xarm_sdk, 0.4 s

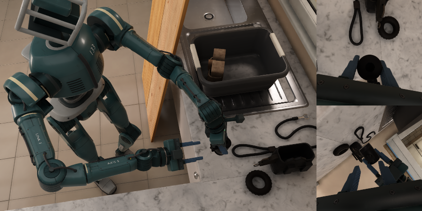R 624 35 158, 59 77 -24, -65 63 42, 45. L 690 122 143, 35 10 -93, 45 -89 8, 48. Camera 839 -393 1180, -37 41 -83, 79 61 -6
right.set_servo_cartesian([623.6, 35.4, 158.2, 120.3, 61.0, 169.8])
right.set_gripper_position(347)
left.set_servo_cartesian([689.9, 122.0, 142.7, 175.3, -21.1, 28.8])
left.set_gripper_position(373)

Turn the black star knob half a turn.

right.set_servo_cartesian([629.9, 43.5, 155.6, 120.9, 61.4, 169.8])
left.set_servo_cartesian([687.3, 119.8, 149.9, 174.6, -19.4, 27.3])
left.set_gripper_position(297)
